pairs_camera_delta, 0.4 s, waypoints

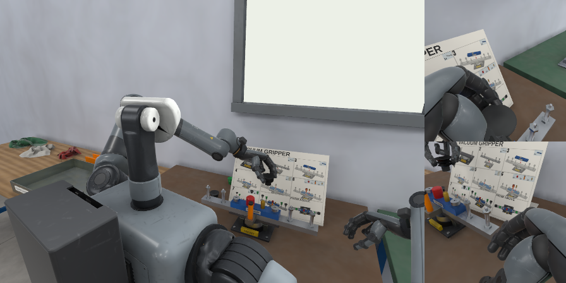R 415 285 673, -60 73 32, 11 -32 94, 33, tips 16 22 123, 26 71 125, 6 71 124, -13 40 66. L 216 139 892, 38 90 -21, -82 22 -54, 36, tips 17 -20 123, 26 -74 124, 6 -71 124, -14 -43 56. Base. Camera 648, -1 -95 -31

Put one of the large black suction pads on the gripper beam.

R: position x=+0 y=+0 z=+0 grip=-1 thumb thumb_x=+0 thumb_y=+0 thumb_z=+0 index index_x=+0 index_y=+0 index_z=+0 ring ring_x=+0 ring_y=+0 ring_z=+0 | L: position x=+81 y=+21 z=-59 rotation rx=+0.4 ry=+6.4 rz=+1.7 grip=-15 thumb thumb_x=+4 thumb_y=-33 thumb_z=-10 index index_x=-1 index_y=+18 index_z=-4 middle middle_x=+0 middle_y=+14 middle_z=-5 ring ring_x=+0 ring_y=+0 ring_z=+0 | base forward=+0 left=+0 turn_left=+0.0
